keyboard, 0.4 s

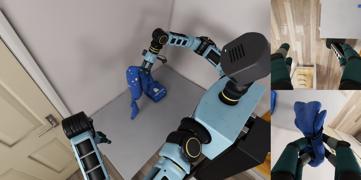R 45 605 661, -34 93 -16, -27 -27 -92, 3, tips 18 -6 132, 19 14 132, -19 18 131, -19 -2 130. L -184 627 208, 0 100 0, 72 0 70, 112, tips 19 66 131, 19 -66 131, -19 -66 131, -19 66 131. Base. Camera 1146, -1 76 65, 100 2 0

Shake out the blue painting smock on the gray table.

R> a22 r20 w10 j3 x3
